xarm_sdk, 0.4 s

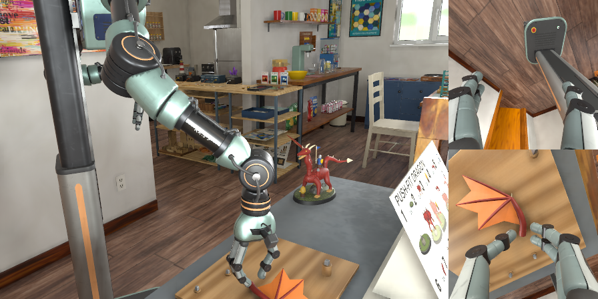R 211 -636 845, -4 -1 -100, -100 -2 4, 22, tips 0 -20 146, 12 19 147, -12 19 147. L 134 248 1007, -23 -1 -97, -15 -99 5, 126, tips 0 75 145, 12 -74 147, -12 -74 147. Base. Camera -85 -1225 1323, 36 89 -29, 92 -38 -3
right.set_servo_cartesian([211.4, -636.0, 845.4, 177.5, -0.5, -88.6])
right.set_gripper_position(149)
right.move_thumb(0.0, -19.9, 145.6)
right.move_index(11.5, 19.3, 146.8)
right.move_middle(-11.5, 19.2, 146.7)
left.set_servo_cartesian([133.6, 248.0, 1006.9, 177.3, 13.1, -9.0])
left.set_gripper_position(850)
left.move_thumb(0.0, 75.1, 145.5)
left.move_index(11.5, -74.0, 146.6)
left.move_middle(-11.5, -74.0, 146.6)
base.move(0.0, 0.0, 0.0)

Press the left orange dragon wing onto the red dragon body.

right.set_servo_cartesian([210.8, -635.9, 820.1, 177.5, -0.6, -88.6])
right.set_gripper_position(148)
right.move_thumb(0.0, -20.0, 145.6)
right.move_index(11.5, 19.2, 146.8)
right.move_middle(-11.5, 19.3, 146.6)
left.set_servo_cartesian([133.6, 247.9, 1006.9, 177.2, 13.1, -9.0])
left.move_index(11.5, -74.1, 146.5)
left.move_middle(-11.5, -74.1, 146.5)
base.move(-0.1, -0.3, 0.0)
